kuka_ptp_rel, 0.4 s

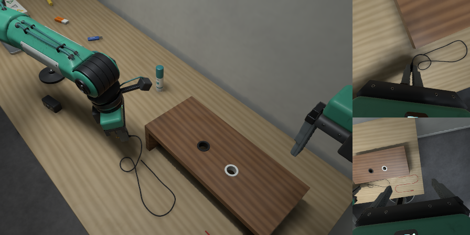R joints 94 49 -68 90 -87 115 -137, 611 -327 1125, 0 0 -100, 0 -100 0, 110. L joints 78 37 -87 116 72 -83 46, 523 99 873, 15 -9 -98, -54 -84 0, 7. Torso joints 591. Camera 295 -320 1470, 47 47 -75, 74 -67 4

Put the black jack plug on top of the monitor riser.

R: PTP_REL {A1 -0.01, A2 -0.01, A3 -0.01, A4 -0.05, A5 -0.01, A6 -0.01, A7 -0.04}
L: PTP_REL {A1 4.36, A2 -0.87, A3 3.31, A4 -1.76, A5 7.43, A6 -2.36, A7 -13.94}
L: GRIP(0.0)
